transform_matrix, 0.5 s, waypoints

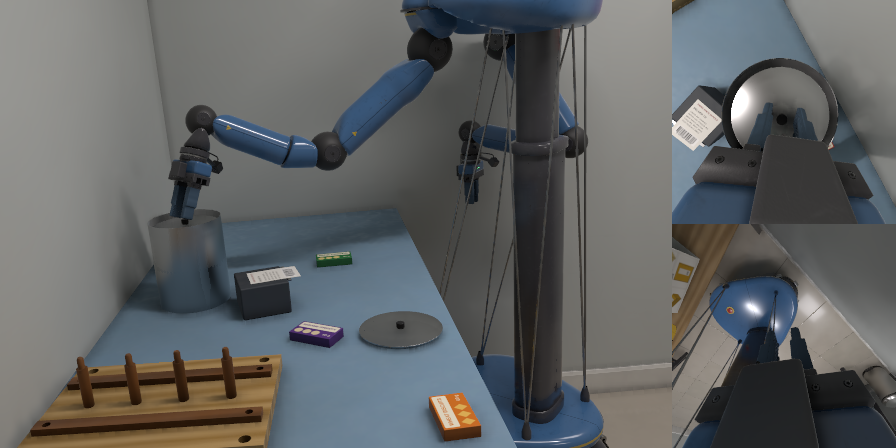R 193 -210 42, 0 0 -100, 5 -100 0, 21. L 430 783 220, 1 42 -91, 100 -3 0, 32. Base. Camera -797 1703 574, 61 -74 -27, -78 -62 -8
right matrix: 0.999 0.052 0.001 0.193 0.052 -0.999 0.002 -0.210 0.002 -0.002 -1.000 0.042; gripper: 0.021
left matrix: 0.030 0.999 0.012 0.430 0.908 -0.032 0.418 0.783 0.418 -0.002 -0.908 0.220; gripper: 0.032
base: 0.000 0.000 0.000

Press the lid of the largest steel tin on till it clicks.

right matrix: 0.999 0.052 0.002 0.193 0.052 -0.999 0.002 -0.210 0.002 -0.002 -1.000 0.042
left matrix: 0.007 1.000 0.002 0.388 0.908 -0.007 0.420 0.777 0.420 -0.001 -0.908 0.243
